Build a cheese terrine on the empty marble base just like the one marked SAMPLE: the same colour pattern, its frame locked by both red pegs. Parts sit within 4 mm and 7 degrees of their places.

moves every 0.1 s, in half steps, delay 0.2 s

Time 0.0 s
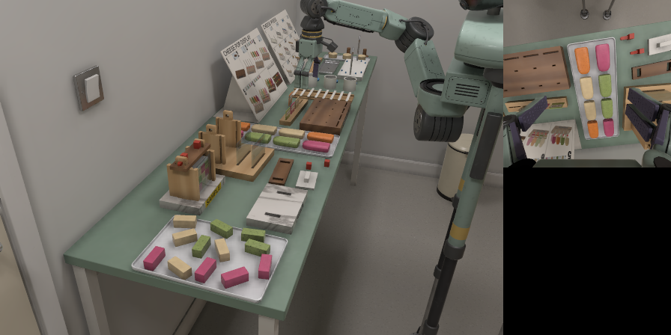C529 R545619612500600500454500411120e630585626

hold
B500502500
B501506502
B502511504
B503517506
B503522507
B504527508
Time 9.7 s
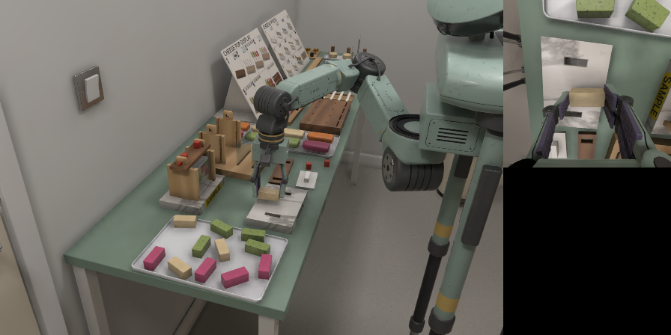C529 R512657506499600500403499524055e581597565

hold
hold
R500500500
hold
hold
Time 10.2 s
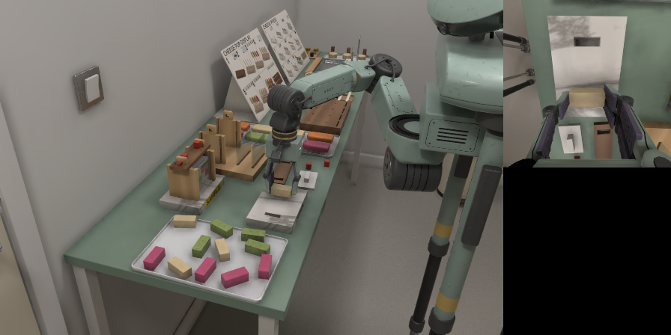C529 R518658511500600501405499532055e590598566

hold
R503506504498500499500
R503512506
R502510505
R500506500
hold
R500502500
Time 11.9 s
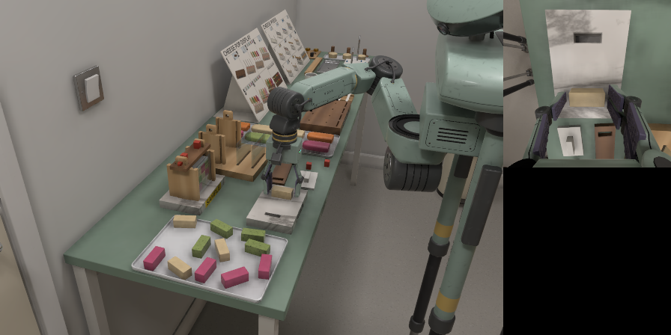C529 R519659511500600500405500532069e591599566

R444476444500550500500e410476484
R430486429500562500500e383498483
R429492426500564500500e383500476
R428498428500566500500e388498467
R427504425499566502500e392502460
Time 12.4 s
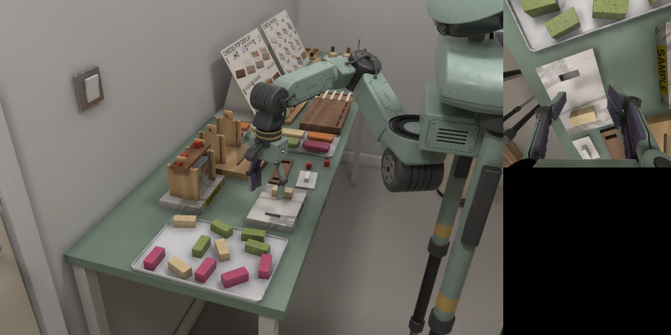C529 R507653499500600500424500564069e574595563

R427510425499566502500e395514458
R428514428499566502500e401516452
R426516427502568501500e409504442
R430516429502564501500
R428514428501564503500e425504438
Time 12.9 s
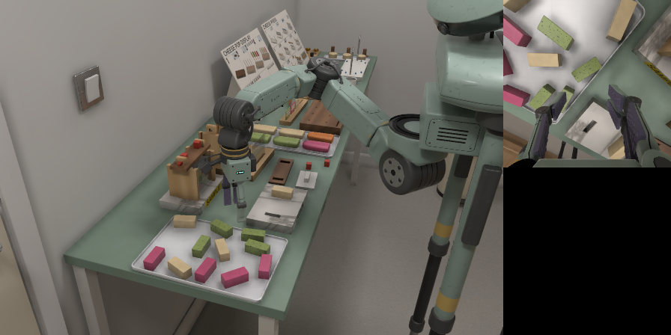C529 R485655477501600500482500598069e540596548

R432512430498562503500e429522442
R448510446499548502500e448518453
R464506466499532502500
R481502485499518502500
R493502496
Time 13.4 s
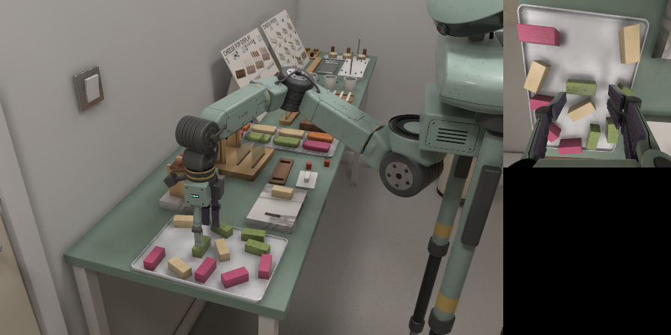C529 R470658462501600500527499596069e525598535

hold
hold
hold
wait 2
R501514498
R501526498
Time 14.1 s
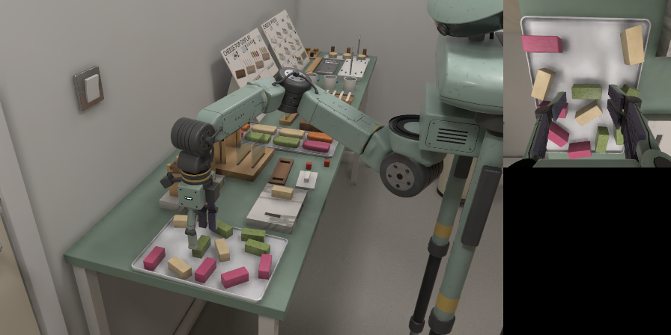C529 R469658460500600500532500595069e523598533

R501532498
R500530500502500501500
R500518500
hold
hold
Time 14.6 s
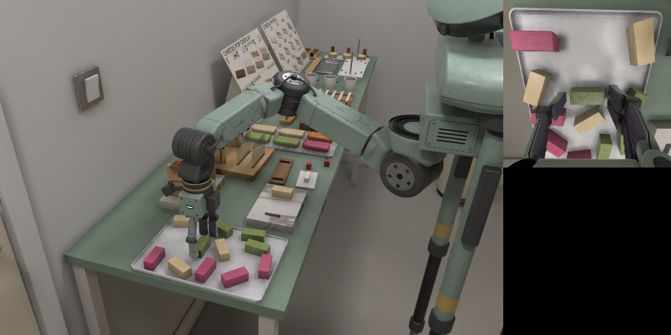C529 R469664460500600500532500595069e522600533

R502500501499500502484
hold
hold
hold
hold
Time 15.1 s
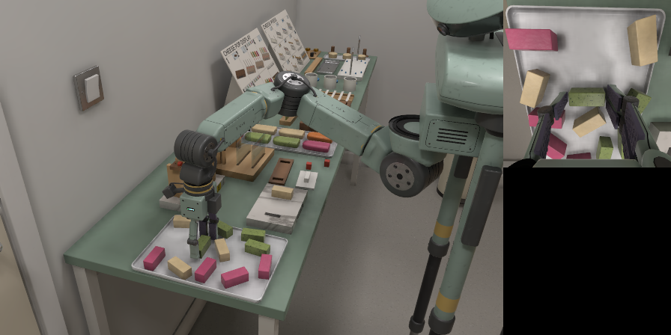C529 R469665460499600500532500595062e522601533

hold
R500498500
R500484500
R504466505500494500500
R526452524500474500500
R546452544500454500500
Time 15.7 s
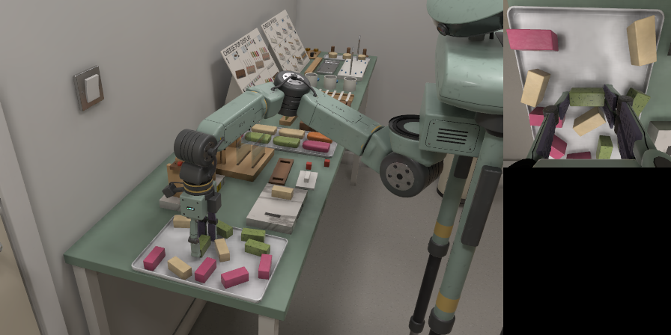C529 R469663460499600500532500595054e523599534

R560464556501442498500
R566480562501436498500
R568490563501432498500
R570494564501432498500
R570498564499432497500
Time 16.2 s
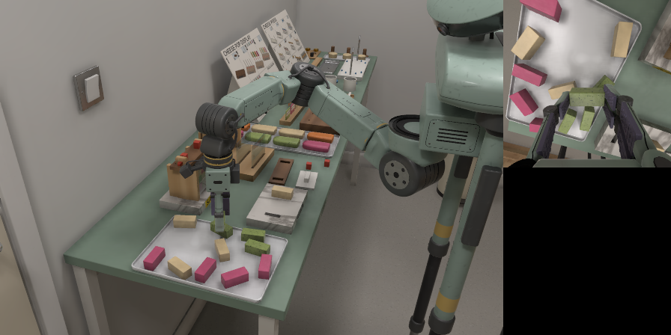C529 R483653473499600500485500599054e538599548

R570502564499432497500e570544555
R567508560501434498500e571540549
R570514564501432498500e587516542
R570518564501434498500e593516538
R567522560501436498500e589532534
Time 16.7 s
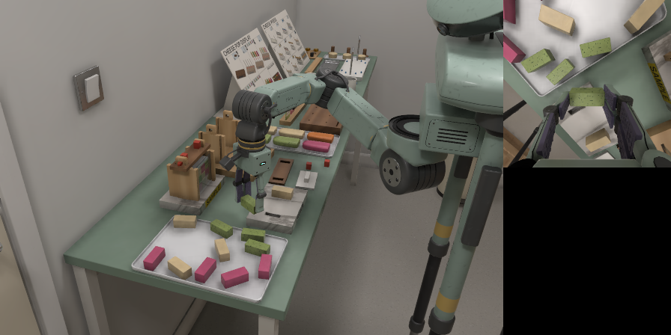C529 R501654490499600500430500571054e559607562

R548518545501452498500e571518521
R532514529501468498500e554492510
R517506514501482498500e530484503
hold
R499500502
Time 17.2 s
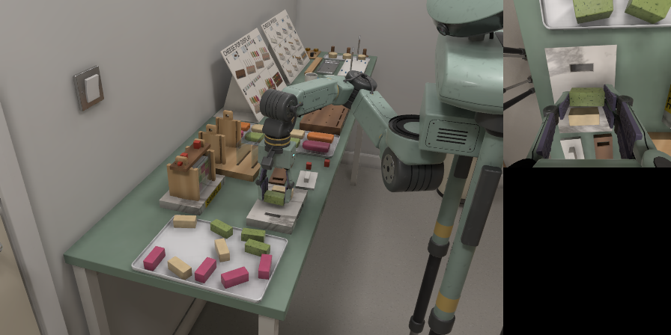C529 R514658502499600500406500535054e575610567

hold
hold
hold
hold
R504504509
R508508518500502500500
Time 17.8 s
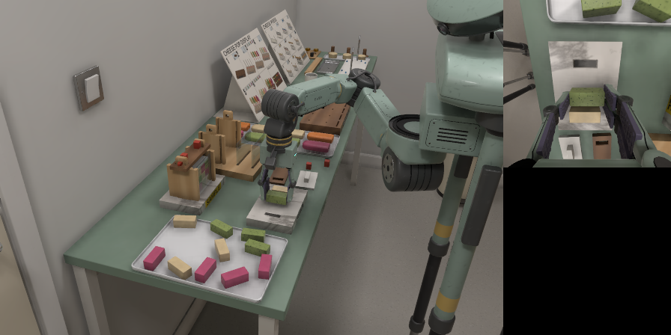C529 R515658503500600500405500532054e577609567

R508508518
R505504512
R503502504
R502502501
R502504501
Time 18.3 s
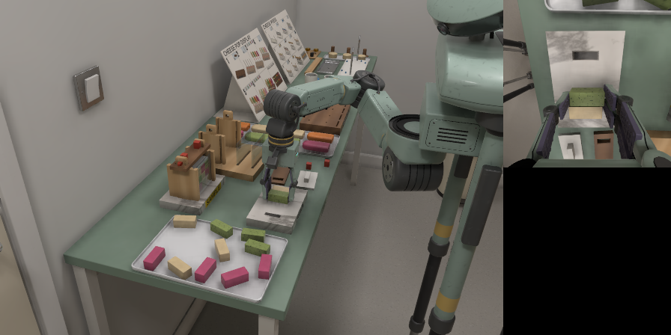C529 R516659506500600500406500533054e581611568

hold
hold
hold
R501500498500500500515
hold
hold
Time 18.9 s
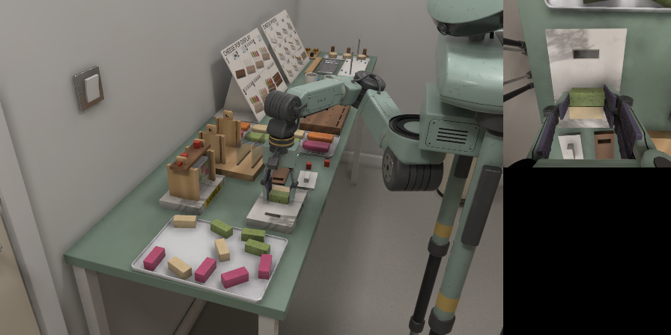C529 R517660506500600500406500533054e581611568

hold
hold
hold
R500492500
R498474499
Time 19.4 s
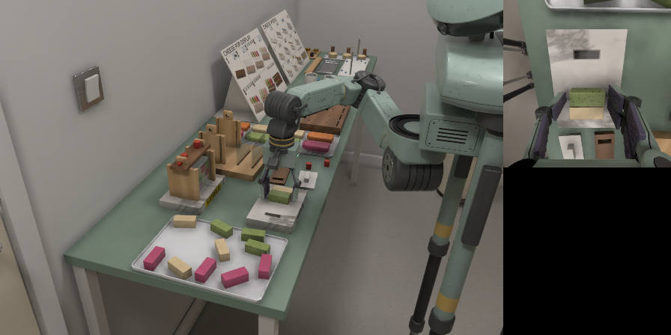C529 R517660506500600500406500533070e581611568

R480464487500512500500
R451466464500530500500
R429478447500542500500
R420490437500548500500
R418500438500550500500
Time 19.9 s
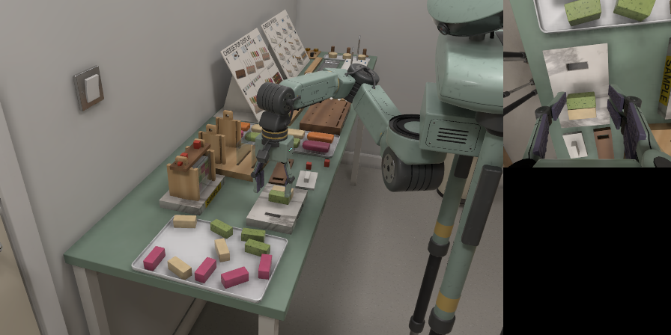C529 R508653499500600500413500550070e569602564

R419504439499550502500
R418508438499552502500
R418508438501552503500e414488445
R416508437501550503500e410516448
R419508439499548502500e417520444
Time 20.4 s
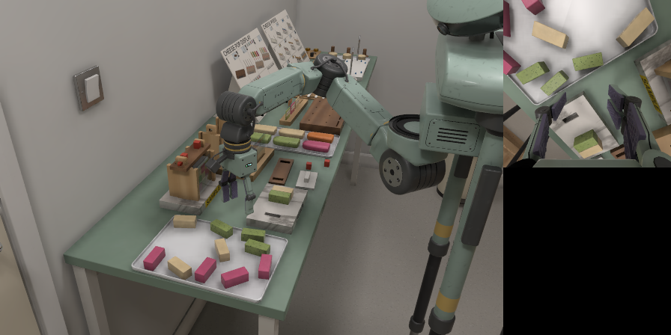C529 R486654482501600500446500584070e544594551

R419510439499550502500e425508438
R419510436501552503500
R417510435501552503500
R418510438499550502500
R419510441499550502500
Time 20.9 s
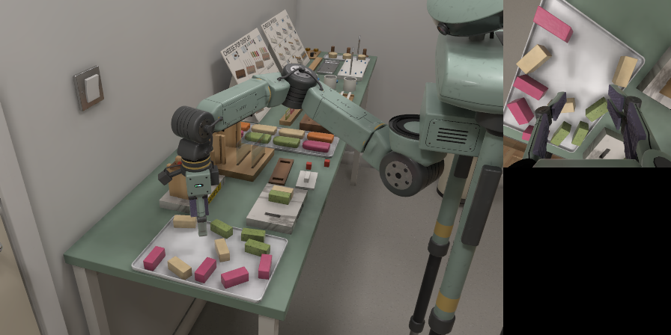C529 R464656465501600500490500600070e523597532

R419510441501550503500
R432510449501542503500
R451508464501530503500
R471506479501518503500
R486502492499508502500
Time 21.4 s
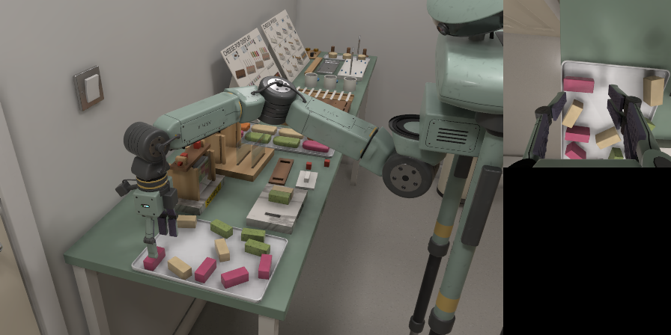C529 R446658452501600500528500596070e512598515

R496502500499502502500
hold
hold
hold
hold
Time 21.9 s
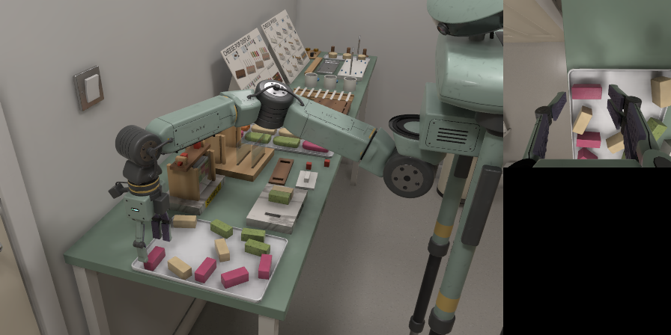C529 R443658450500600500533500594070e510599511

hold
R500512500
R501526498
R501532498
R500530500
R500518500
R500506500
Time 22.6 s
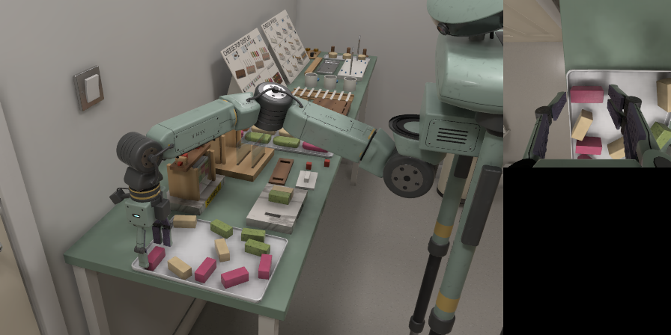C529 R443663450500600500533500594070e509602511

hold
R500500500
R500500500500500500484
hold
hold
hold
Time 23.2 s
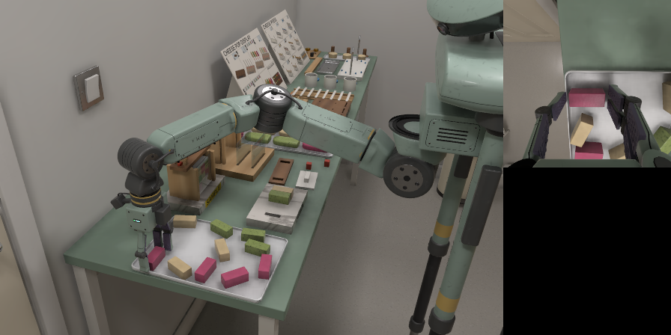C529 R443665450500600500533500594068e509602511

hold
hold
R500498500
R502484501
R507466504500496500500
R533456523500478500500
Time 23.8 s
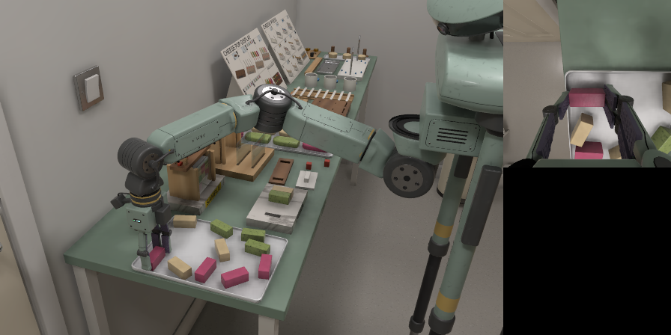C529 R443665450500600500533500594055e509602511

R563458542500460500500
R581470556500448500500
R586484559500444500500
R589496561499440497500
R590500560499440497500
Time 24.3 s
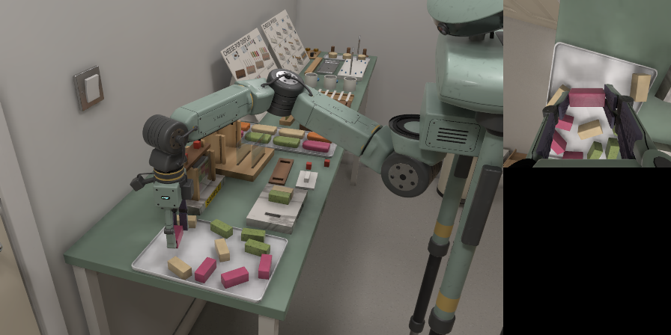C529 R459655461499600500498500600055e520595528

R589500559499442497500
R589500561501442498500
R589502561501442498500
R590506560501442498500e572528563
R592508561499440497500
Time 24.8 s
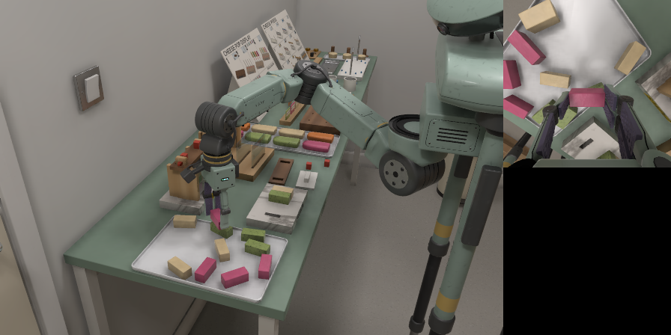C529 R481655475499600500451500587055e535597545

R589508561499440497500
R588510560502442497500
R585512557502446497500
R569510545501456498500
R545506530501470498500
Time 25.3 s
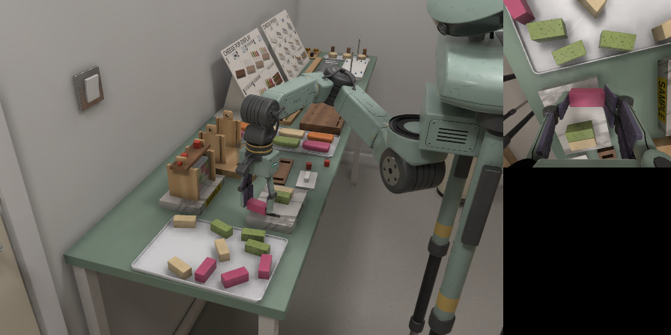C529 R505657491499600500413499550055e557605561

R522504514501484498500
hold
R502500501
hold
hold
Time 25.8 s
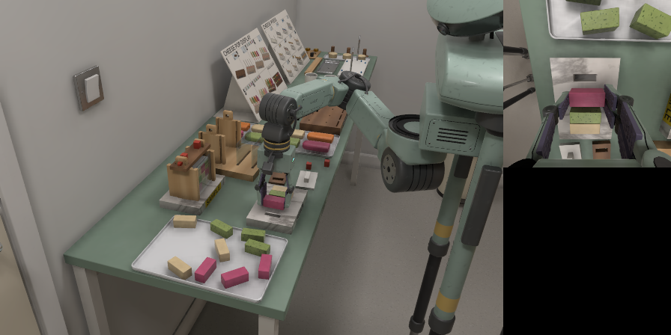C529 R513658497500600500405500532055e570610566

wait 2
R503502511
R506506517501500498500
R507508516
R504506509
R504504505
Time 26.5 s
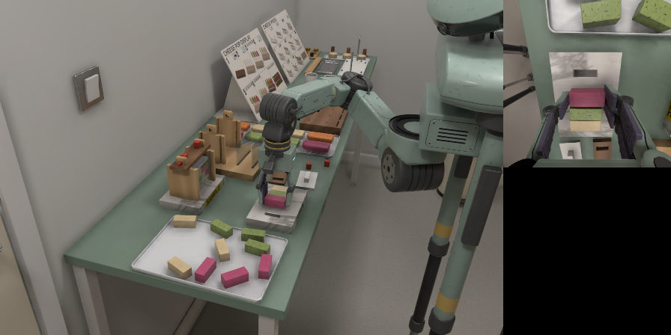C529 R514659499500600500405500532055e572611567

R506502501
R503502499
R500502500
R500502500
hold
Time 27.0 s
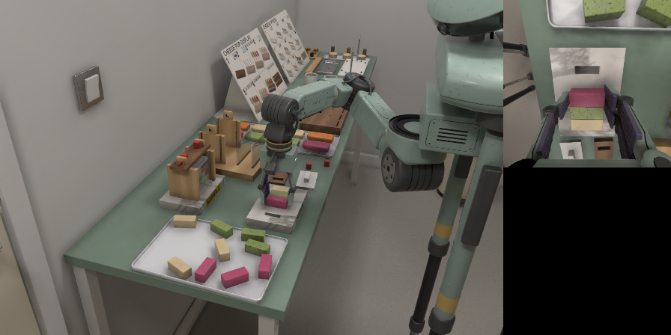C529 R515660500500600500405500532055e573612567

hold
R500500500500500500513
hold
hold
hold
hold
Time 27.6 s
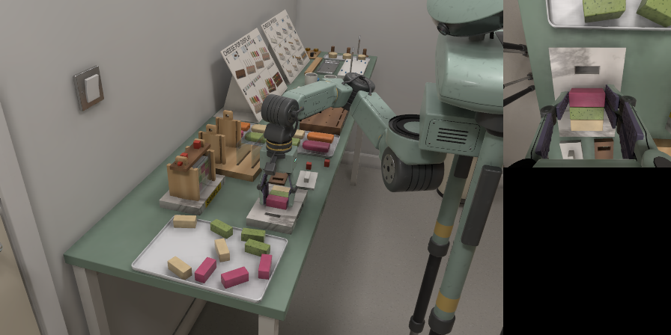C529 R515660500500600500405500532067e573612567

hold
R500490500
R498474499500502500500
R486466483500510500500
R468470459500524500500
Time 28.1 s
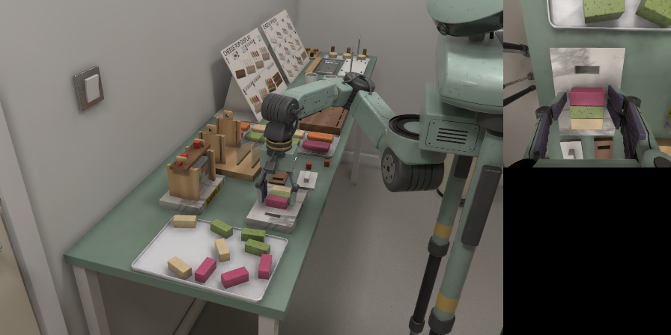C529 R515659500501600500405500532069e573612567

R454480442500534500500
R451488440500538500500
R451496440499540502500
R450502438499540502500
R450508438499538502500
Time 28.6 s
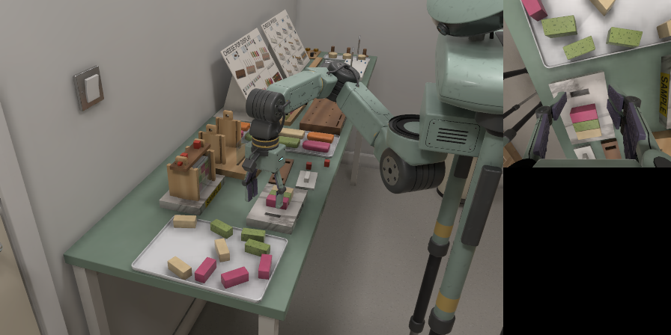C529 R505652488501600501417500556069e560602561

R450512438499538502500
R449514440499540502500
R449514440499540502500
R449514440499538502500e435510452
R450514438499538502500e431532452
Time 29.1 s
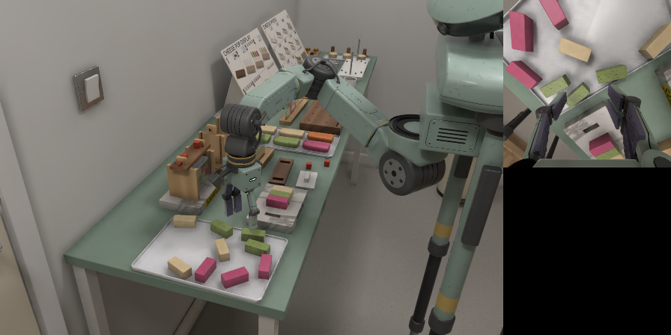C529 R491655471501600500443500582069e541595549

R457512446499534502500e445522455
R470508460499524502500e465506464
R483504477499514502500
R491502491
hold
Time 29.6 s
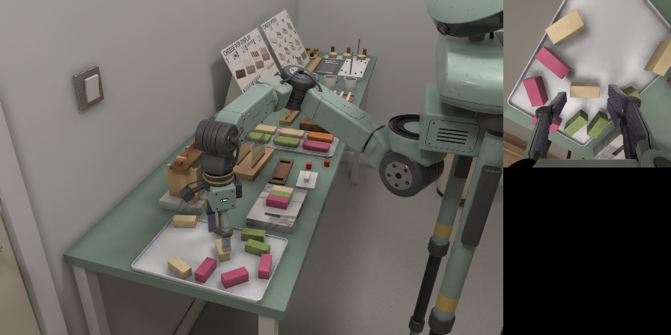C529 R481658457501600500470500595069e526598536

R500500500
R500500500500500500500
hold
R500500500
hold
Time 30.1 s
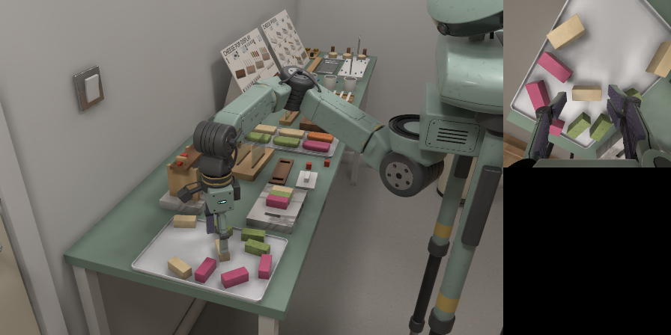C529 R480658457500600500471500596069e525598535

hold
R500514500
R500526500
R500532500
R502530501
R503520499
hold
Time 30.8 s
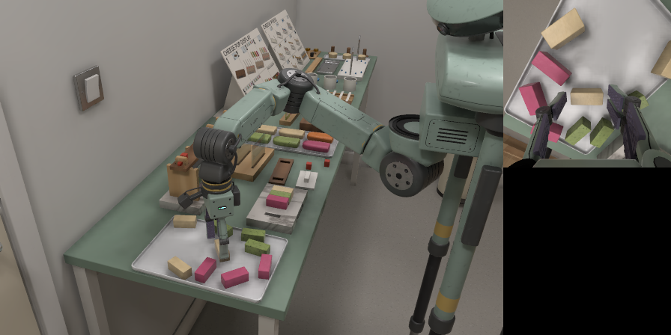C529 R480663457500600500471500596069e524600536

hold
hold
R500500500500502500485
hold
hold
hold
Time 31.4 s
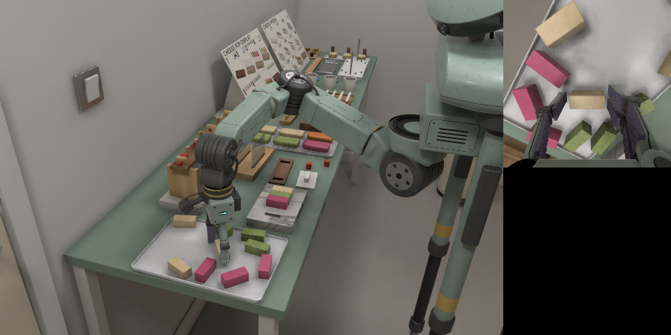C529 R480665457500600500472500596067e524601536

hold
hold
R499490502
R499472502500498500500
R513458514500488500500
R536454538500468500500
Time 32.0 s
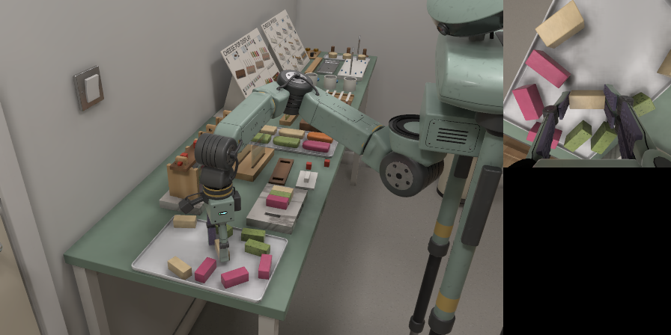C529 R480665457500600500472500596055e524600536

R554464560500454500500
R563480572500444500500
R567496574500440500500
R568502575501440498500
R567508576501440498500
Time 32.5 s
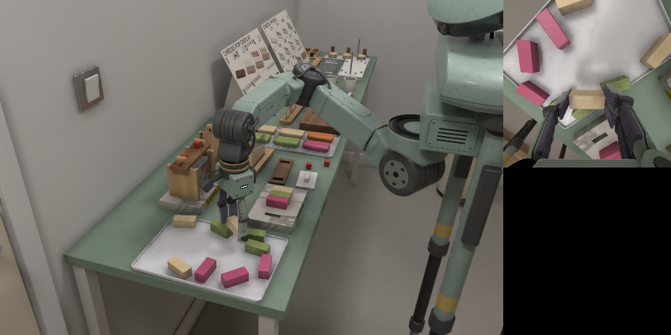C529 R492655470499600500439500579055e540600550

R568512575501440498500
R557514562501450498500e570548543
R541512546501464498500
R524508527501478498500
R509502512501490498500
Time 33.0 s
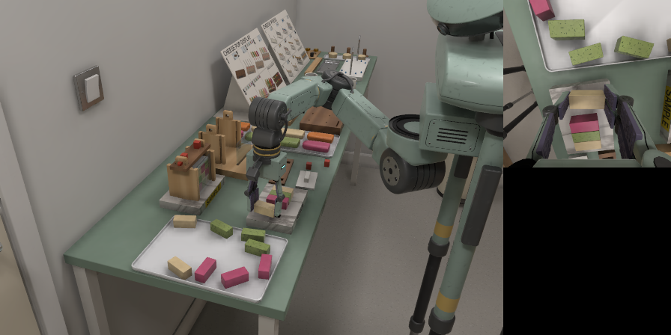C529 R509657489499600499408500539055e560611564

hold
R500500500
hold
hold
hold
